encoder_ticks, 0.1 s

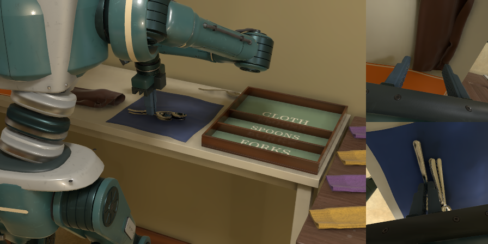R joints 56 45 -83 121 55 -88 0, 356 -159 30, 8 -3 -100, 96 -25 9, 5. L joints 59 34 -69 94 66 -95 -48, 473 153 67, -1 0 -100, -98 21 1, 60. Torso joints 377. Base. Camera -992 -493 719, 87 16 -46, 18 -98 1
2680,2564,1107,3421,2679,1050,2043,5,2724,2431,1265,3113,2794,973,1504,60,377,0,0,2048

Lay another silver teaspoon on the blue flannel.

2679,2563,1106,3420,2677,1051,2042,5,2724,2431,1264,3113,2794,973,1504,60,377,0,0,2048
